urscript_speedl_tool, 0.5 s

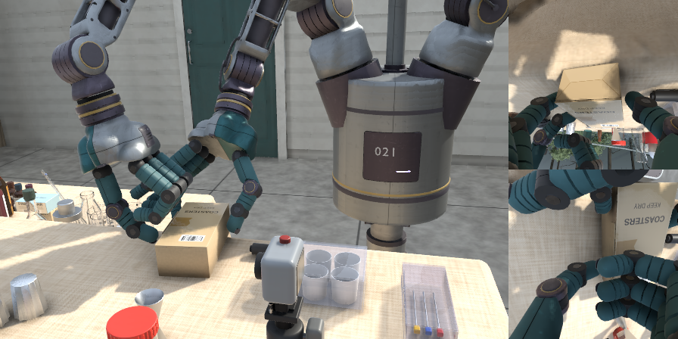R -231 408 827, 26 96 -7, 95 -26 -18, 0, tips 0 0 232, 37 17 173, 0 18 173, -37 17 173. L -128 417 908, -28 81 -52, 92 6 -40, 109, tips 0 74 232, 37 -161 209, 0 -64 235, -37 -159 211. Camera 470, -2 33 94, 100 5 0

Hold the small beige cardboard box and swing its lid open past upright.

speedl(in_tool([0.001, 0.008, 0.035, 0.00, 0.00, 0.00]), a=5) # right
rq_move(255) # right
set_thumb([0.000, 0.000, 0.000]) # right
set_index([0.000, 0.000, 0.000]) # right
set_middle([0.000, 0.000, 0.000]) # right
set_ring([0.000, 0.000, 0.000]) # right
speedl(in_tool([0.000, 0.000, 0.000, 0.00, 0.00, 0.00]), a=5) # left
rq_move(153) # left
set_thumb([0.000, -0.041, -0.006]) # left
set_index([0.000, 0.030, 0.023]) # left
set_middle([0.000, 0.068, -0.014]) # left
set_ring([0.000, 0.030, 0.026]) # left
